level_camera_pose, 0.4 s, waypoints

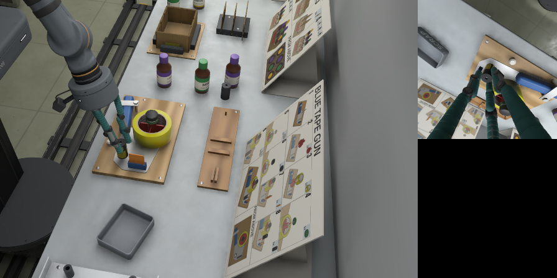R -178 824 718, 28 95 -14, -84 32 44, 29. Camera 899, 4 74 67, 100 -6 0
R456706429528595486416532544029

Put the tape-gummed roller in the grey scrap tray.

R456694429529594485417533545001
